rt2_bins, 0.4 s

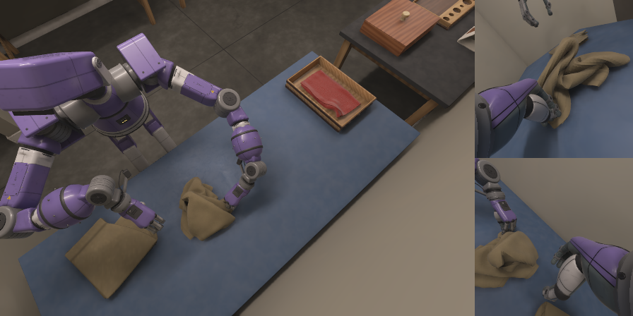R 474 -110 203, 0 0 -100, 96 27 0, 50, tips 15 15 124, 21 79 125, 4 80 125, -13 80 122. L 569 158 18, 2 -17 -99, -13 98 -17, 0, tips 14 -53 122, 22 -51 125, 4 -52 125, -12 -47 122. Base. Camera 778 65 1059, -32 22 -92, 62 78 -3

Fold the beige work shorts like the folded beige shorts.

0 128 128 128 128 128 128 122 128 128 128 128 128 128 128 128 128 128 128 128 128 156 128 131 128 131 255 128 128 128 128 128 128 128 128 128 128 128 128 128 128 128
